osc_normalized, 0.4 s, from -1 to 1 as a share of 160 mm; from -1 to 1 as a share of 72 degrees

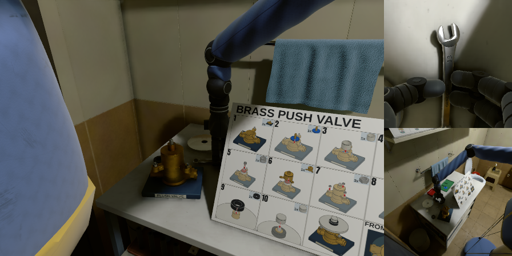R 783 -75 807, -3 -1 -100, -94 -35 3, 6, tips 0 -15 158, 15 13 160, -15 12 160. Camera 70 -281 1276, 84 36 -42, 37 -93 -4

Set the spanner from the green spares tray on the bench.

[-0.002, 0.004, -0.017, 0.000, 0.000, 0.000, 0.88, 0.000, -0.029, 0.002, 0.000, 0.040, 0.009, 0.000, 0.041, 0.009]
